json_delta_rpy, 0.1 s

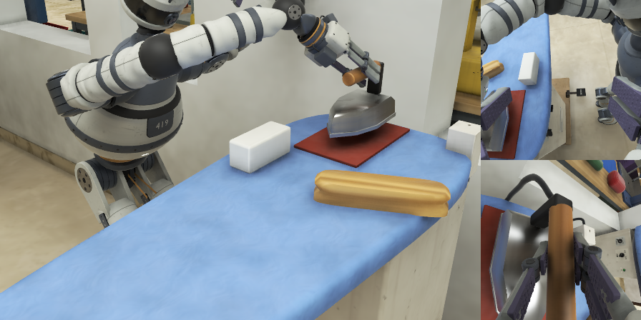R 565 185 141, 49 60 -62, 78 2 63, 28. L 266 162 275, 14 -74 -66, -98 -1 -19, 120. Camera 1119 -880 514, -59 68 -44, 76 65 -1

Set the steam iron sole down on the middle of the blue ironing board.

{"right": {"position": {"x": 0.4, "y": 0.2, "z": 1.4}, "grip": 0.16}}
